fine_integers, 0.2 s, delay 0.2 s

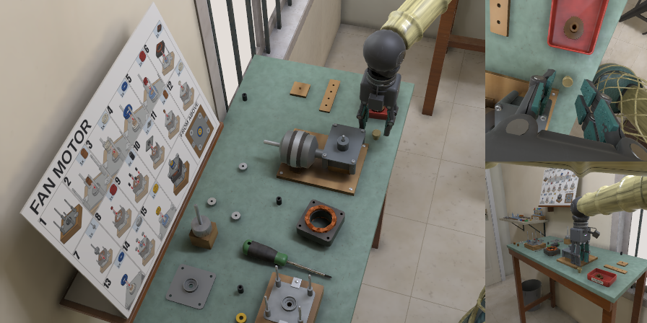R 594 -208 66, 0 0 -100, -100 -1 0, 46. Camera 446 786 1278, 27 -53 -80, -93 -34 -9
59373,-20841,6587,-22288,22136,71,4589

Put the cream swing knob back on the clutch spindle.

59222,-20971,4922,-22313,22115,68,4587
